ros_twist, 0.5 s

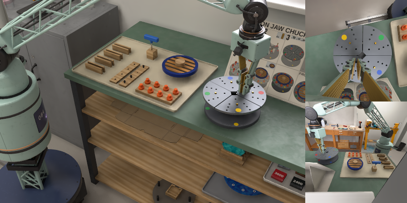R 1036 -78 121, 1 0 -100, -64 77 0, 7. Base. Camera 779 -1314 1025, -7 78 -62, 100 6 -4

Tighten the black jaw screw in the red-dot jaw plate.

twist: {linear: {x: 0.000, y: 0.000, z: 0.000}, angular: {x: 0.01, y: 0.00, z: -1.56}}
gripper: {position: 0.000}
cmd_vel: {linear: {x: 0.000, y: 0.000}, angular: {z: 0.000}}
